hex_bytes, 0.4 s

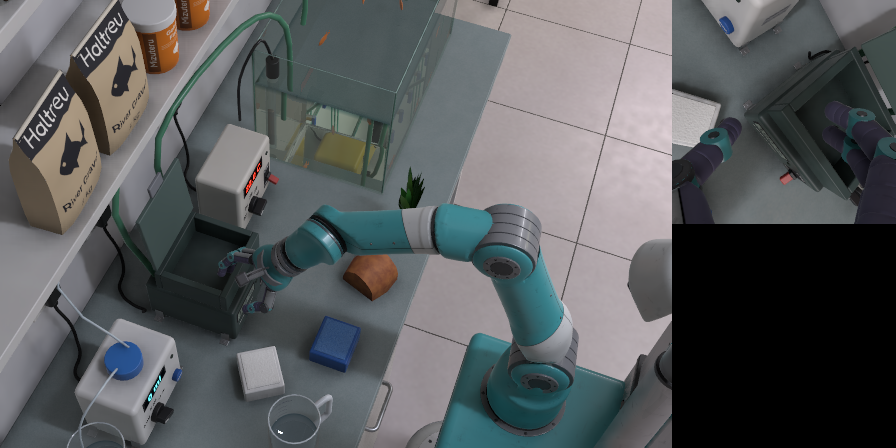R -100 1325 795, -62 79 6, -50 -44 75, 56, tips 0 -37 122, 10 34 123, -10 34 123. Camera 1526, 4 82 57, 100 -4 0

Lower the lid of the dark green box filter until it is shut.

879B8F7606A77CE4D5796800800800800800800800800800
